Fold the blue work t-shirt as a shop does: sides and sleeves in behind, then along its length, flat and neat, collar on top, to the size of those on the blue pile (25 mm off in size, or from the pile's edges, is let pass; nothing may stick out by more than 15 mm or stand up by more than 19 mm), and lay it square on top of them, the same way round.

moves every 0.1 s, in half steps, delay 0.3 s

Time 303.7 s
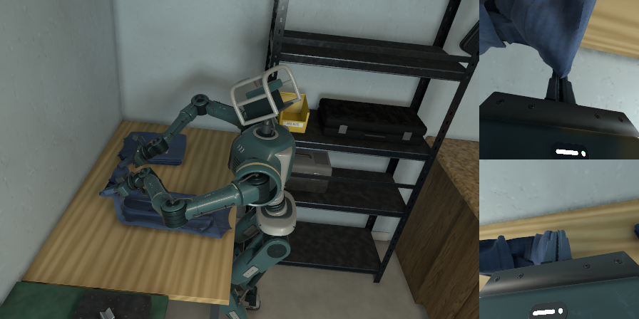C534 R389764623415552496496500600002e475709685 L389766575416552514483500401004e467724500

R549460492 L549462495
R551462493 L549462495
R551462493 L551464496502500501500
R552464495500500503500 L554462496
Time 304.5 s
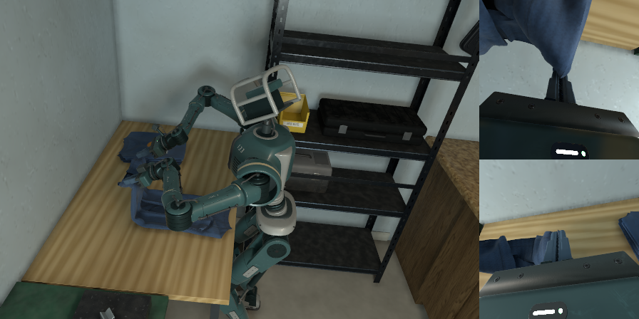C534 R411748620413550496495500600002e481702693 L411749573415550515483500401004e472717491

R553478493 L552478495499500502500
R546482495 L546480495
R539484494 L541484495
R530490496 L531490498
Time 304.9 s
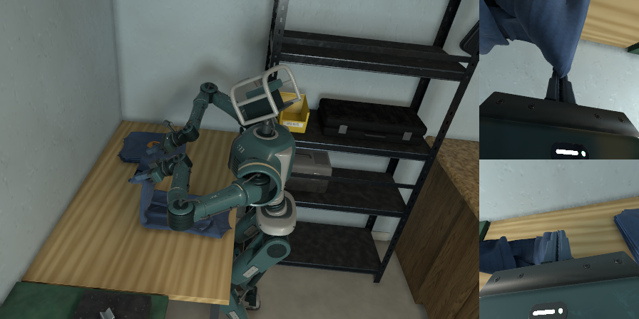C534 R423742619413550496495500600002e483698694 L422743572415550515483500401004e473715489

R521494497e501486496 L521494500
R510496498e500492497 L510496501
Re500496497 L503498500
R500502500
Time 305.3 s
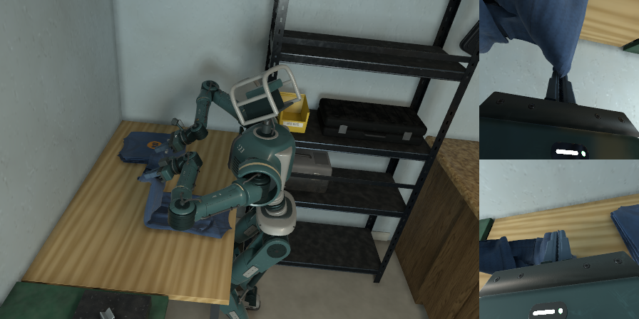C534 R431739618413550496495500600002e483696694 L430740571414550514483500401004e474713488

hold
hold
hold
hold
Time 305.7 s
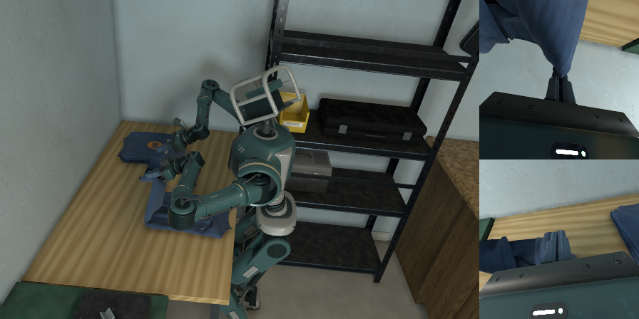C534 R432739618413550496496500600002e483696694 L431740571414550514483500401004e474713488

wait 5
R499500502 L499500502 B499501500
R496500502 L496500505 B498501500
R495500503 L495500503 B497502500
R493500505 L493500505 B496502500
R492500506 L493500505 B496502500
R490498505 L490500505 B495502500
R489500507 L489500507 B494503500
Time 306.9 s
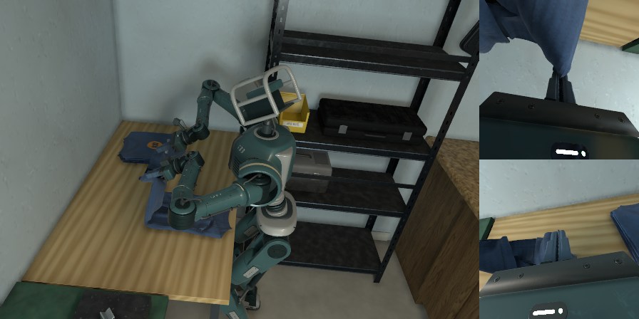C534 R432739618413550496496500600002e485696693 L431740571414550514483500401004e474713488

R488500508 L488500508 B493504500
R488500508 L488498508 B493504500
R485500508 L485498508 B493504500
R484500510 L484500510 B492504500
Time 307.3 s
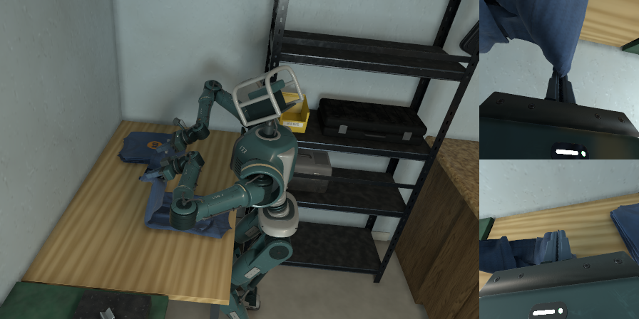C534 R432739618413550496496500600002e488696693 L431740571414550514483500401004e476713488

R482500511 L482500511 B491504500
R482500511 L482500511 B490505500
R481500513 L481500513 B490505500
R478500513 L480500511e493492515 B489506500
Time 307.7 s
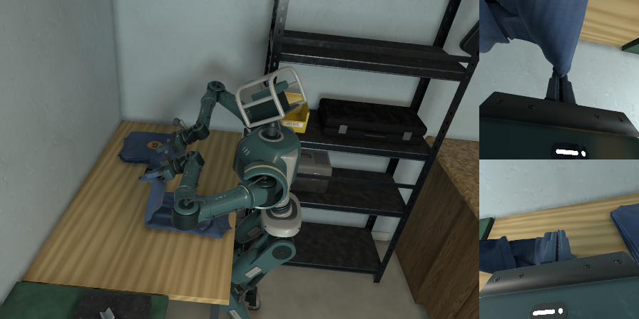C534 R431739618413550496496500600002e492697693 L431740571414550514483500401004e477713488

R478500513 L478500513 B489506500
R479500516 L477498515 B488506500
R477500515 L477500515 B487506500
R476500516 L476500516 B487507500
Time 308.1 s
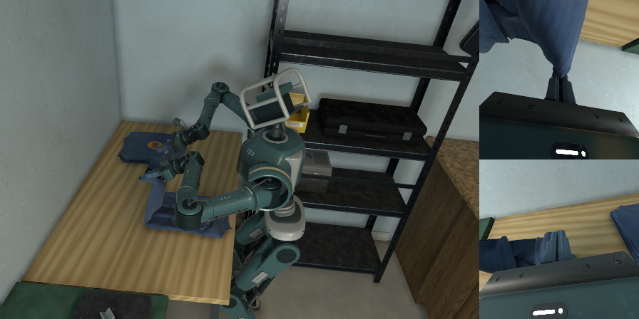C534 R431739618413550496496500600002e498697692 L431740571414550514483500401004e480712488

R476500516 L476498516 B487507500
R473500516 L474500515 B486507500
R472500518 L473500516 B485507500
R474498518 L473498516 B485508500
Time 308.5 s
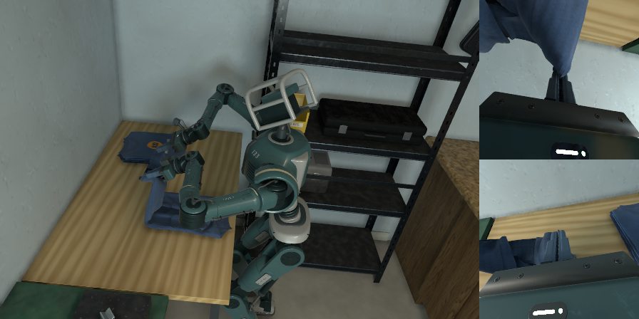C534 R432738618413550496496500600002e504698690 L431740571414550514483500401004e484713489

R473500516 L473500516 B486508500
R472502518 L472500518 B485508500
R472500518 L470500519 B485508500
R472500518 L472498518 B485508500
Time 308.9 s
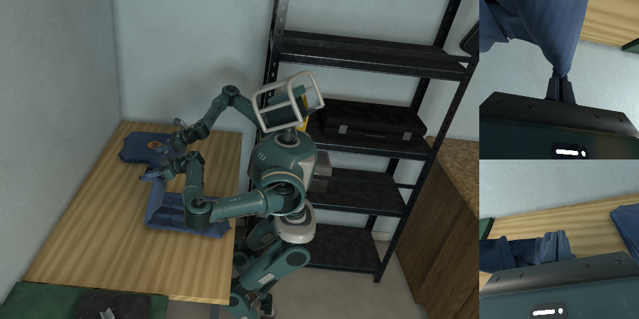C534 R432738618413550496496500600002e511699687 L431740571414550514483500401004e488713489

R472500518 L472500518 B485508500
R470502519 L469500518 B484508500
R470500519 L470498519 B484508500
R470498519 L470498519 B484508500
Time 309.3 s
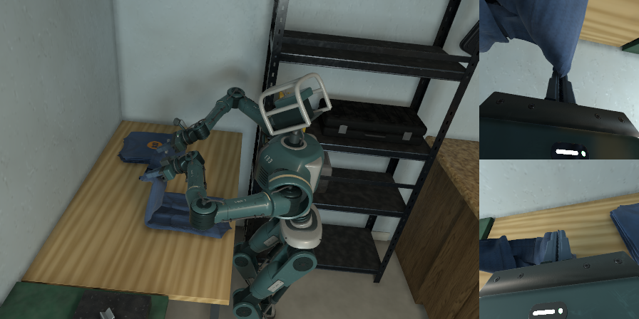C534 R431739618413550496496500600002e517700684 L431740571414550514483500401004e492713490

R469500518 L470500519 B484508500
R469500521 L470502519 B483508500
R470500519 L472500518 B484508500
R470500519 L472498518 B484508500
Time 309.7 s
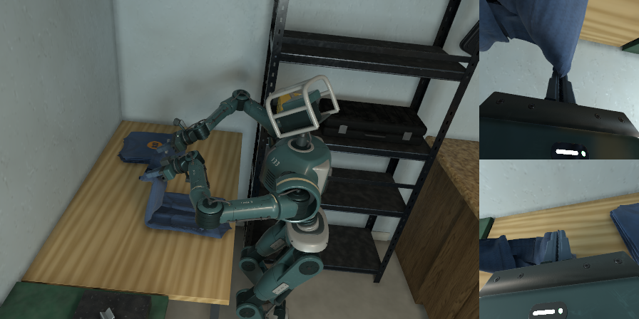C534 R431739618413550496496500600002e523700680 L431740572414550514483500401004e497713491

R469500518 L470500519501500498500 B484508500
R472500518 L469500518 B484508500
R472500518 L472498518 B485508500
R472500518 L473498516 B485508500
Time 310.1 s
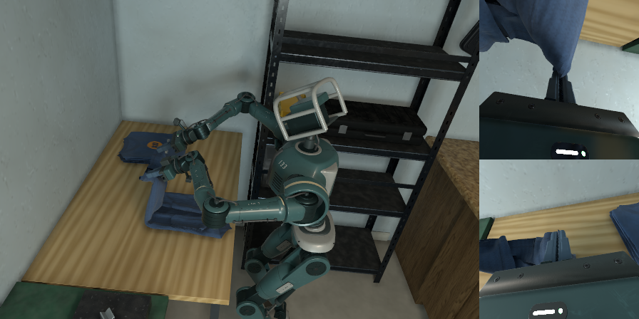C534 R431739619413550496496500600002e529701676 L431740572414550514483500401004e502713493

R472500518 L472500518 B485508500
R474500518e494496492 L474500518 B486508500
R474500518e494496492 L474500518 B486507500
R473500516e492498491 L473502516 B486507500
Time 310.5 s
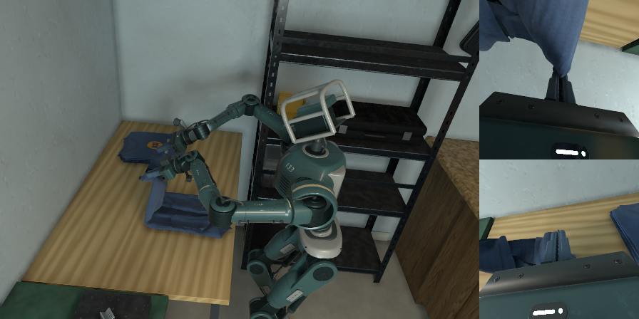C534 R431739618413550496496500600002e534701671 L431740572415550514484500401004e508713495

R476500516 L474500515 B486507500
R476498516 L477498515 B487507500
R477500515 L477498515 B488506500
R477502515 L477500515 B488506500
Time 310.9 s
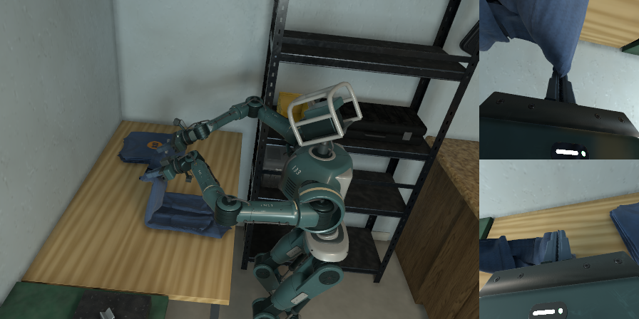C534 R432739619413550496496500600002e539701666 L431740572415550514483500401004e513714497

R477502515 L477502515 B488506500
R481498513 L481500510 B489506500
R482498511 L481500510 B490505500
R482500511 L482500511 B490505500
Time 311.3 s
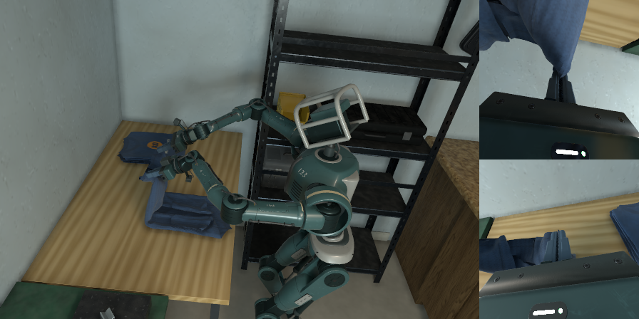C534 R432739619413550496496500600002e542701661 L431740572415550514483500401004e517714500

R482502511 L484500513 B491505500
R484500510 L485500511 B492505500
R485500508 L485500508 B492504500
R487500510 L487500510 B493503500
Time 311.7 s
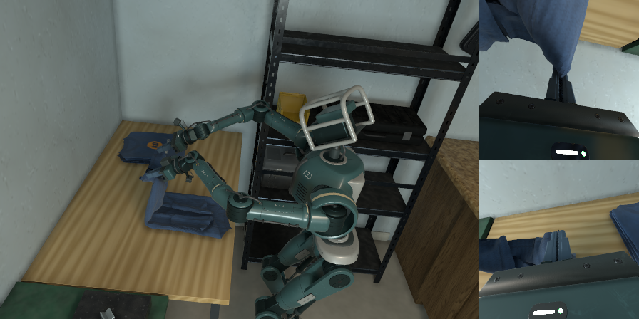C534 R432739619413550496496500600002e545702657 L431740572415550514483500401004e522714502

R488500508 L488500508 B493503500
R489500507 L489500507 B494503500
R490502505 L490500505 B495503500
R493498505 L493498505 B496502500
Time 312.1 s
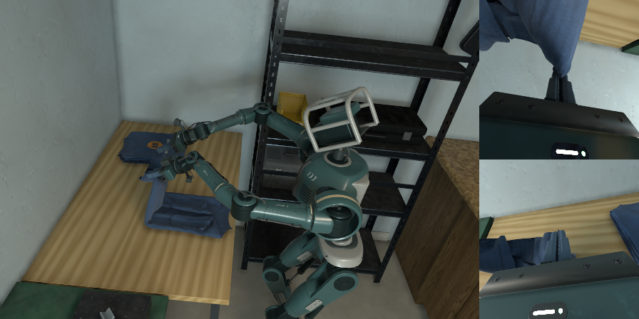C534 R432738619413549496496500600002e547702654 L431740572415550514483500401004e525714505

R493500505 L493500505 B497502500
R495500503 L495500503 B497502500
R496500502
L499500502 B499500500
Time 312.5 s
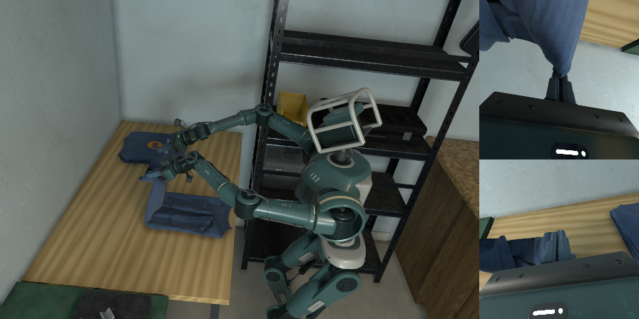C534 R432739619413549496496500600002e548702652 L431740572414550514483500401004e527714507

R499498502
hold
hold
hold
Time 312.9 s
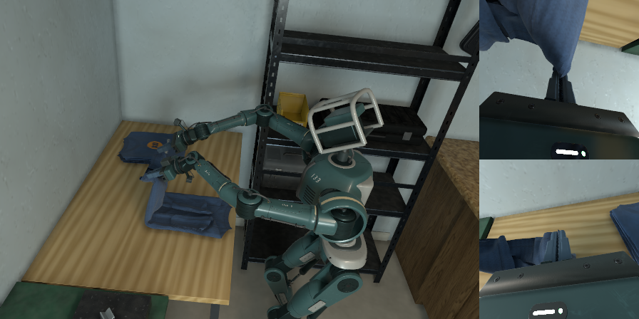C534 R432739619413550496496500600002e548702651 L431740572414550515483500401004e528714508

hold
hold
L500500500
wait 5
R502500501 L501500498
R503500503500498503500 L503500497500502503500
R505500504499496504500 L504500493500506506500
R507502504499496507500 L505500491502510507500
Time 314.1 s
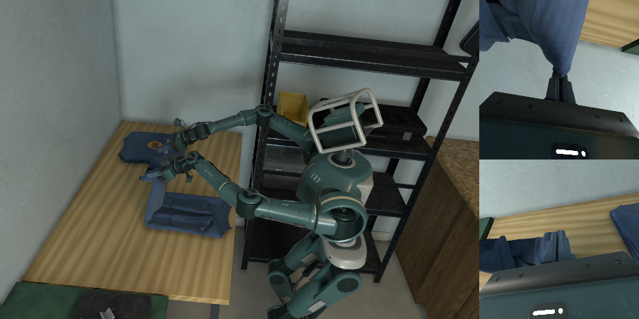C534 R432738619413549496496500600002e548702651 L431740572414550514483500401004e528714508

R509500505501496508500 L506500490501512508500
R510500506499494510500 L509500489502514510500
R512502508499494510500 L512500489504514511500
R513502506498494511500 L512500489504516511500
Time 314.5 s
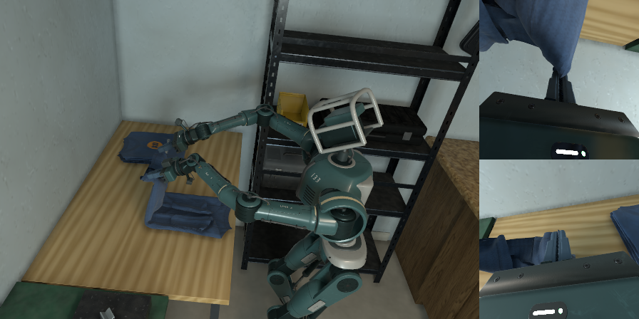C534 R433739619411546494493500600002e550704654 L432740571413546519479500402004e527715500

R515500505498496511500 L512500489504516511500
R516500506500496513500 L510500488504516511500
R515502505500496513500 L512502489504516511500
R515504505498496511500 L513504490505514512500
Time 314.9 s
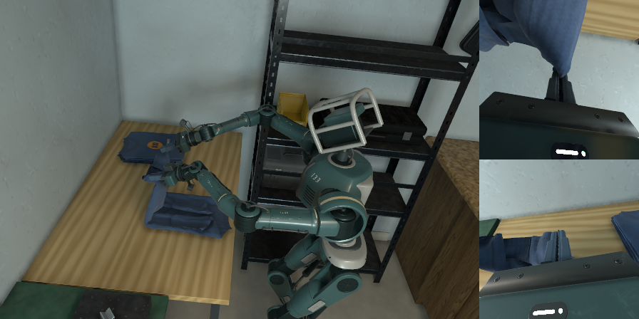C534 R436739621408539490489500599002e554707659 L435740568413539529468500405004e527718490

R515502505498496511500 L513504490507514511500
R515502505498496511500 L513502490505514510500
R513504503498496511500 L512502492503512508500
R510504503499496510500 L511502493503510508500
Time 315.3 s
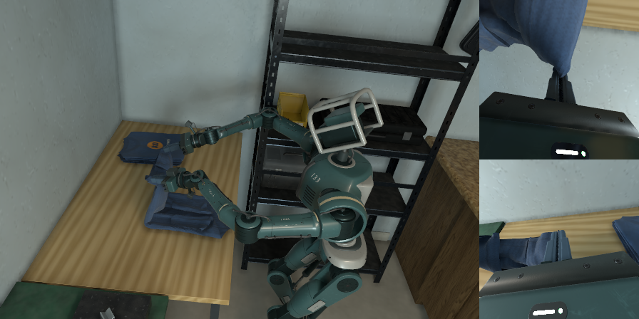C534 R439739622405530487486500599002e557713664 L438741566414529541457500410004e528722481

R509502502 L507504495503508505500
R506500502499498504500 L505502497502506504500
R504500501
hold
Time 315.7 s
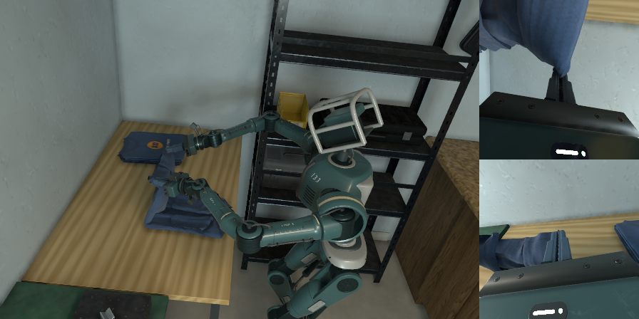C534 R441740623404524485484500599002e560718666 L440741565415524548451500413004e529725476

L500500500
hold
hold
hold
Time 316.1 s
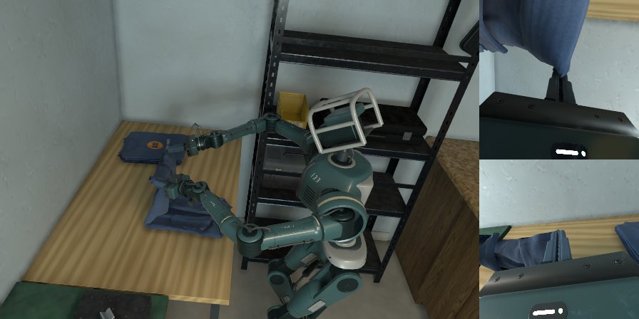C534 R442740623404522484484500599002e561719667 L441741564416523549449500414004e530725476

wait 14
R498500499
R496500499 L497500497 B499501498
R491500498500498500500 L494500498 B498504496
R487500497 L491500495500498500500 B496506494
R482498493500496500500 L491500492502496501500 B495508492
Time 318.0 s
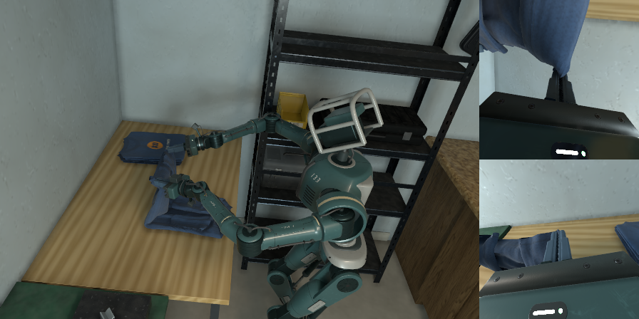C534 R442740623404522484484500599002e561719667 L441741564416523549449500414004e530725476

R478500492 L488500492502496501500 B494509490
R475500492500496500500 L487500494500496500500 B493510488
R472502492500494500500 L484498491500496500500 B492511487
R472498492500494500500 L484498488500494500500 B492512486
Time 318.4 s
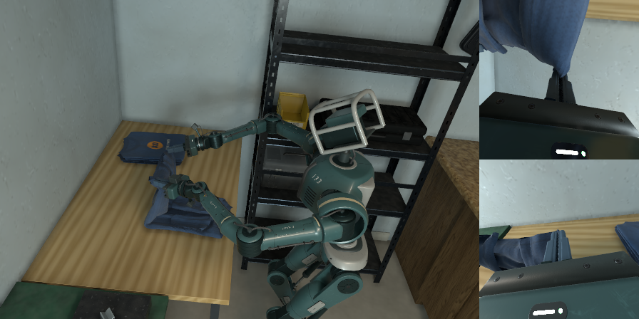C534 R442740623404522484483500599002e563718662 L440742564416522549449500414004e530726475

R471498491500494500500 L482500487500494500500 B492513486
R468500488500494500500 L481500489500494500500 B491514485
R468500488500494500500 L481500489500494500500 B491514485
R471498491502494501500 L482498490500494500500 B491513486
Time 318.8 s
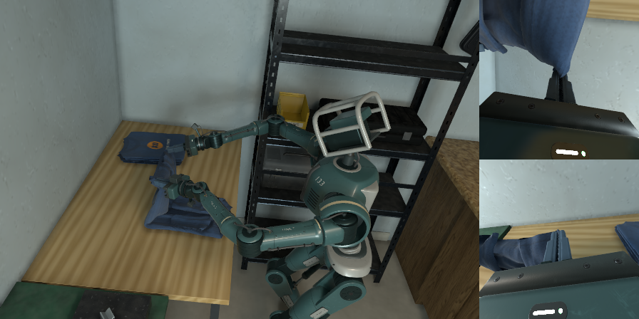C534 R442740623404522484483500599002e565716655 L440742564416522549449500414004e529726475

R472500492500494500500 L484500491500494500500 B492512487
R474502493500496500500 L484500491 B493511487
R477498493500496500500 L487500491500496500500 B494510489
R480502493 L488500492500496500500 B494509490
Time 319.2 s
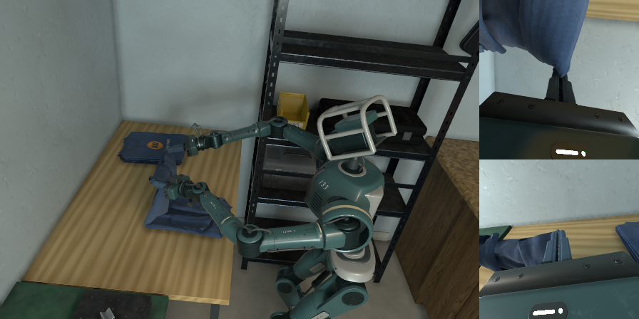C534 R442740622404522484483500599002e567714646 L441741564416522549450500414004e530725475

R484500494500496500500 L491500495 B495507492
R490500497 L493500496500498500500 B496505494
R493500499
hold
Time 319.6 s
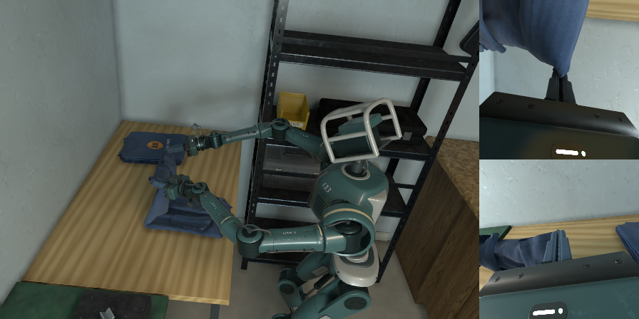C534 R442740622404522484484500599002e568713638 L441742564416522549449500414004e530725475

hold
hold
hold
hold
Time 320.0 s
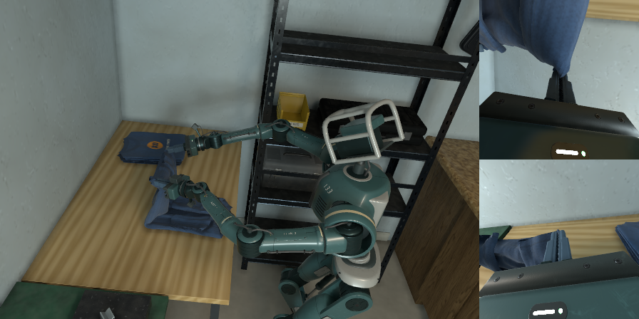C534 R442740622404522484483500599002e568712637 L441742564416522549450500414004e530725475

R500500500
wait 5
R506502500 L506500500500502500500
R513502498500502500500 L511502499502504501500
R523504498499502502500 L520504498502506501500
R528504498499502504500 L527506497500506503500
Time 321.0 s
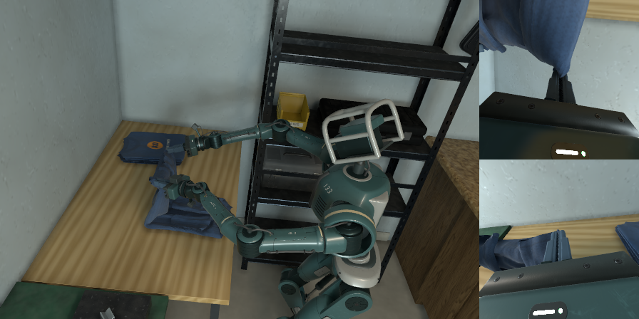C534 R442740622404522484483500599002e568712637 L441742564416522550449500414004e530725474

R535508499499502504500 L534508497502506504500
R542508497499502504500 L539512497502506504500
R545510497499502504500 L542514497503508503500
R545514497500502506500 L542514497502508504500
